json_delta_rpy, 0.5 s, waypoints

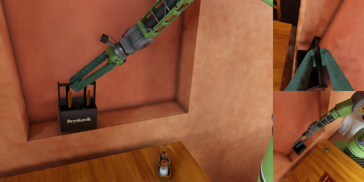R 24 885 210, -34 72 -60, 64 64 42, 11. Camera -680 247 644, 79 41 -45, 46 -89 0

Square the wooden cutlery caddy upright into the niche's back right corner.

{"arm": {"position": {"x": 123.6, "y": -129.7, "z": 8.5}, "rotation": {"roll": -0.2, "pitch": 0.1, "yaw": -13.8}, "grip": 0.00}}
